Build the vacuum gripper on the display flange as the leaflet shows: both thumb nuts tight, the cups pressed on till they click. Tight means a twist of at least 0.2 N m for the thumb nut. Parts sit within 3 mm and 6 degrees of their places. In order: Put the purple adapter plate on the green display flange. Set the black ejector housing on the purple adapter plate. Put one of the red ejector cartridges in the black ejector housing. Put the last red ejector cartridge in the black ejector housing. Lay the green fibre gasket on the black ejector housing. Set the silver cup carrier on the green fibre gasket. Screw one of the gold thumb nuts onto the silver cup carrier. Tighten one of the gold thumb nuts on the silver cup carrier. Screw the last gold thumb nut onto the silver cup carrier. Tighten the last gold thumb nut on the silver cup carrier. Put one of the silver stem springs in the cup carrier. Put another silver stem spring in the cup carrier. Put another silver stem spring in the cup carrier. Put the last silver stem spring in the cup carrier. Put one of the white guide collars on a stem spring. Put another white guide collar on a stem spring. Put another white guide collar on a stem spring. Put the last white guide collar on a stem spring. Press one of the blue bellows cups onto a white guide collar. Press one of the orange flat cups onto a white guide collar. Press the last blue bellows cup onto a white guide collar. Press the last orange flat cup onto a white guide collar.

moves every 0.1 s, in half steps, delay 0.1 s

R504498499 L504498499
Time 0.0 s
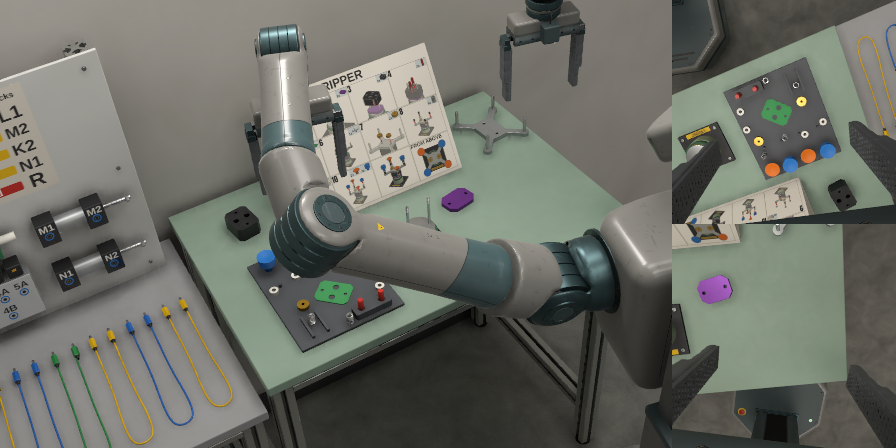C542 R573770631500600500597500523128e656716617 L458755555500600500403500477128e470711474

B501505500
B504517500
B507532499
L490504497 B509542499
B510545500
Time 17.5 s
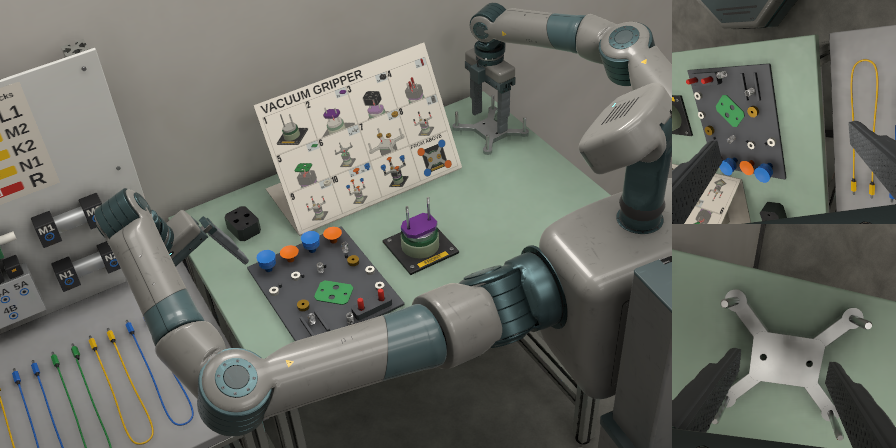C542 R556834695500600500552500415086e618757637 L414791532534590529421544456128e437756444

L520552588508510487500e465570578
L527546596507512489500e468566585
Re490502497 L531536601507514491500e471554593
Re490502497 L535528607506514494500e475542598
L538518610505516496500e476530601
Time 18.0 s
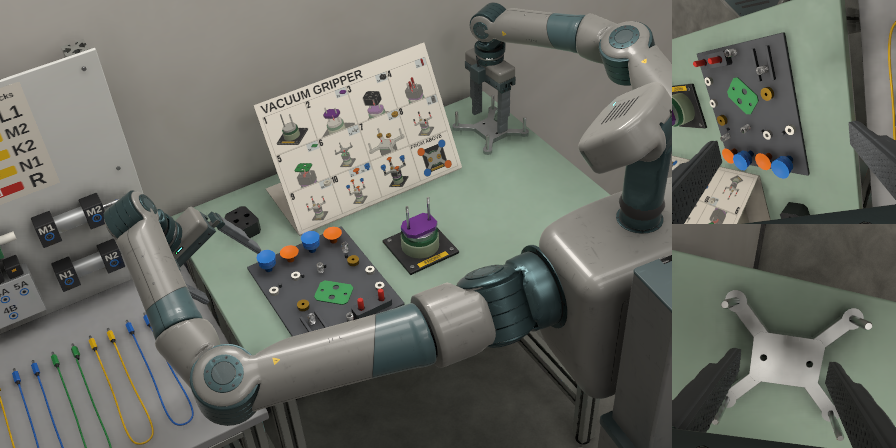C542 R556835695500600500552500415086e618757637 L418801550544585530423553465128e431770458

L542510615504516499500e477518610
L542504610501516502500e482506608
L540500605498512505500e486494606
L536498598492508507500e490486607
Re491508499 L529500591487502511500e496476605
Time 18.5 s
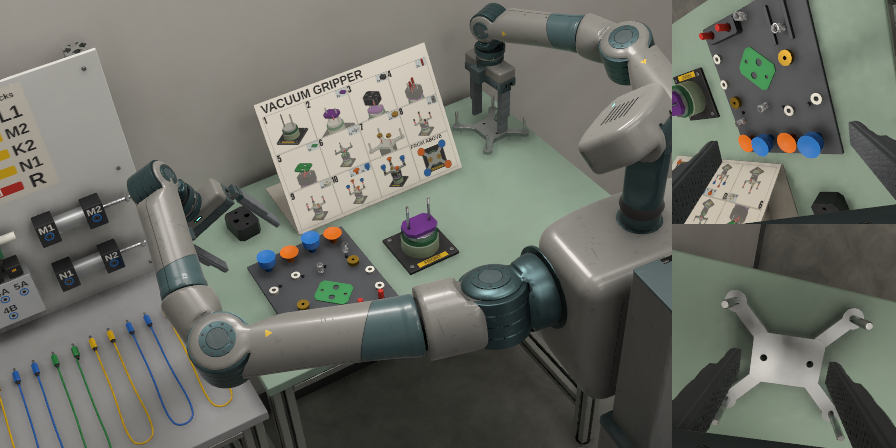C542 R556835695500600500552500415086e618757637 L425804572547584526420553474128e427773478

L521504584482498515500e502470603
L512504576479492518500e505462600
L505500568477488520500e509458592
L498494562478486522500e512452589
L494488555481486526500e514446578
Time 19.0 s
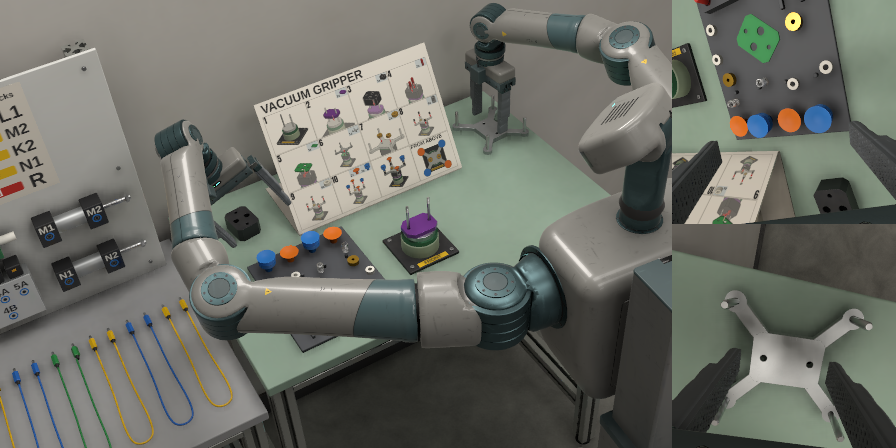C542 R556835695500600500552500415086e618757637 L428805588538591515416541464128e427767498

L491482548482486527500e517444573
L489478542484484527500e518444566
L487472536486484526500e520444563
L485470531488484525500e520448552
L483468525490486525500e520454546
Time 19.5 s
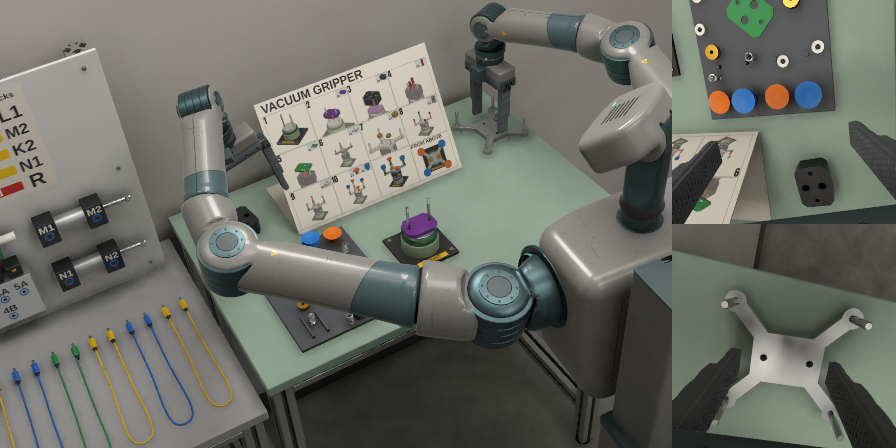C542 R556835695500600500552500415086e618757637 L426801598520598506415521452128e430756511

L484468520491488524500e519456544
R503498497 L484468516493488522500e519460536
L486470513494490519500e518464534
L489474510495492516500e516470528
L492478507496494512500e514476523
